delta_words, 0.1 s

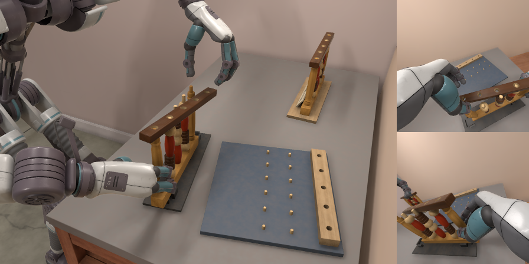R -94 510 580, 31 57 76, 93 0 -38, 17, tips 21 39 153, 29 76 155, 5 76 154. L 17 372 794, -17 97 -18, -94 -11 32, 56, tips 22 -21 153, 34 -97 155, 9 -98 155. Base. Camera 627, 0 57 82, 100 0 0

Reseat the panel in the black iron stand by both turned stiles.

R right 0 tipaway 0 close 15t502518495i500487496m500494498 L right 17 down 16 away 32 tipnear 9 ccw 1 tipleft 2 close 4t500499500i500501500m500502500 B500500500
